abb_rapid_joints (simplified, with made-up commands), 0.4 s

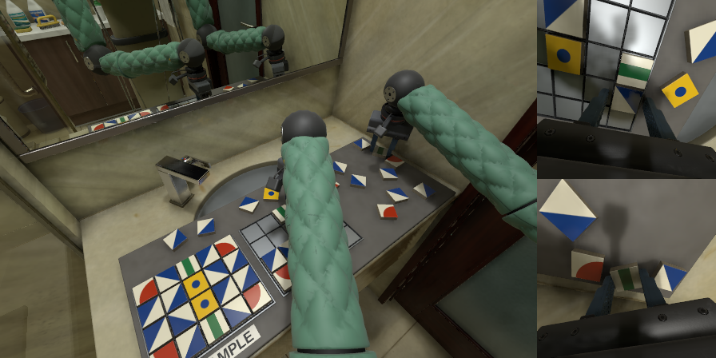R joints 3 3 9 100 -4 -99 51, 643 -379 31, 7 -12 -99, 87 50 0, 39. L joints 9 1 -31 96 6 -103 -57, 614 -26 35, 0 0 -100, 100 1 0, 54. Torso joints 945. Camera 316 236 510, 61 -37 -70, -54 -84 -3
T_ROB_R: MoveAbsJ [3.0,3.3,8.7,100.5,-3.6,-98.6,50.7], v10, fine, tool0;
T_ROB_R: g_MoveTo 39.1;
T_ROB_L: MoveAbsJ [9.2,1.2,-31.2,96.4,5.7,-103.3,-57.2], v10, fine, tool0;
T_ROB_L: g_MoveTo 54.1;
Set_torso [944.9];

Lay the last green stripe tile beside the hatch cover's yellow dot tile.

T_ROB_R: MoveAbsJ [2.7,3.8,7.5,103.4,-3.0,-101.4,50.4], v80, fine, tool0;
T_ROB_R: g_MoveTo 35.1;
T_ROB_L: MoveAbsJ [9.4,1.4,-30.5,99.0,6.1,-106.2,-56.6], v80, fine, tool0;
